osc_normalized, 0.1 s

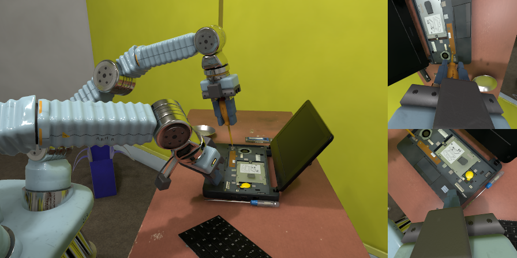R 637 -53 40, 36 50 -79, 81 -58 1, 0. L 659 136 116, 22 -3 -97, -91 36 -22, 25. Camera 666 -682 415, -11 92 -37, 99 12 -1

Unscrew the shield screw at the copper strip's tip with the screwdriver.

[0.000, 0.000, 0.000, 0.000, 0.000, 0.000, 0.99, 0.002, 0.001, -0.004, 0.080, -0.010, -0.352, 1.00]
